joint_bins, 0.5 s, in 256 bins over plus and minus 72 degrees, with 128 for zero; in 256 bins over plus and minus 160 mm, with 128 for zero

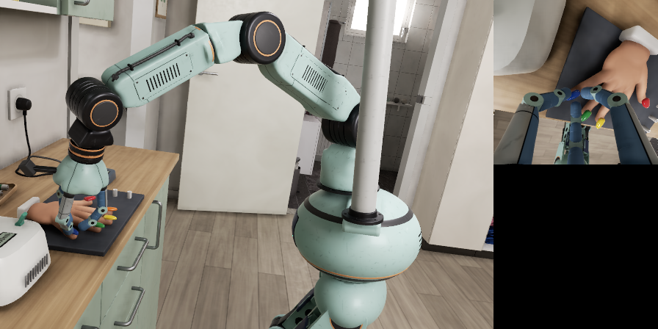R joints -52 52 64 -22 57 143, 434 490 47, 21 -8 -97, 17 -98 12, 18, tips 0 -17 146, 15 9 146, -14 8 147. Torso joints 288. Camera -67 1116 431, 26 -92 -28, -94 -30 14

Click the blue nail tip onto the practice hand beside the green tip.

131 128 124 137 132 44 6 128 134 128 124 126 128 132 126 128 128
